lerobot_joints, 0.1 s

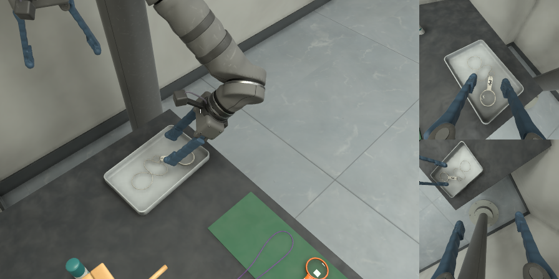R joints 107 19 -92 109 -108 107 -148, 416 0 265, 0 0 -100, 39 -92 0, 124. L joints 108 -13 142 103 64 94 -15, 497 229 64, 9 -63 -77, -99 -13 -1, 61. Camera 989 360 722, -62 -5 -78, -8 100 0
{"right_j1.pos": 106.7, "right_j2.pos": 19.3, "right_j3.pos": -92.3, "right_j4.pos": 109.1, "right_j5.pos": -107.9, "right_j6.pos": 106.6, "right_j7.pos": -147.6, "right_grip.pos": 100, "left_j1.pos": 108.0, "left_j2.pos": -12.5, "left_j3.pos": 142.4, "left_j4.pos": 102.7, "left_j5.pos": 63.7, "left_j6.pos": 93.9, "left_j7.pos": -14.6, "left_grip.pos": 49}

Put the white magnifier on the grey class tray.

{"right_j1.pos": 106.7, "right_j2.pos": 19.3, "right_j3.pos": -92.3, "right_j4.pos": 109.1, "right_j5.pos": -107.9, "right_j6.pos": 106.6, "right_j7.pos": -147.6, "right_grip.pos": 100, "left_j1.pos": 114.7, "left_j2.pos": -11.0, "left_j3.pos": 139.9, "left_j4.pos": 104.7, "left_j5.pos": 55.3, "left_j6.pos": 98.1, "left_j7.pos": -13.9, "left_grip.pos": 56}
